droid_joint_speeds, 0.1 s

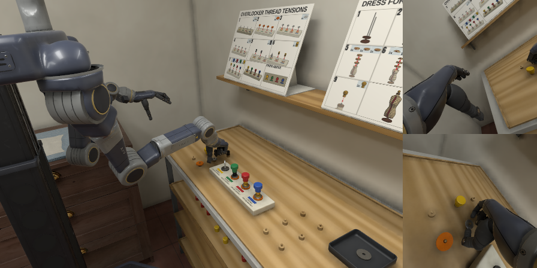R joints -53 33 44 67 -4 -58 -24, 533 77 17, -3 7 -100, 83 56 2, 17, tips 17 24 106, 17 70 108, 6 43 70, -10 40 62, -22 40 55. L joints 22 -7 30 127 52 -72 -43, 399 352 201, 50 -1 -87, -87 0 -50, 96, tips 15 12 123, 21 -106 124, 4 -106 125, -13 -107 122, -28 -104 102. Torso joints 588. Base. Camera 93 -819 589, 36 84 -41, 90 -43 -8

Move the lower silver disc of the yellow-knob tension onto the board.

[-0.01, 0.02, -0.01, 0.06, -0.02, -0.07, 0.02, 0.82, 0.000, 0.000, 0.000, 0.000, 0.000, 0.000, 0.000, 0.000, 0.000, 0.000, -0.004, 0.013, 0.003, -0.009, 0.009, 0.00, 0.00, 0.00, 0.00, 0.00, 0.00, 0.00, 0.00, 0.000, 0.000, 0.000, 0.000, 0.000, 0.000, 0.000, 0.000, 0.000, 0.000, 0.000, 0.000, 0.000, 0.000, 0.000, 0.000, 0.000, 0.000, 0.00]
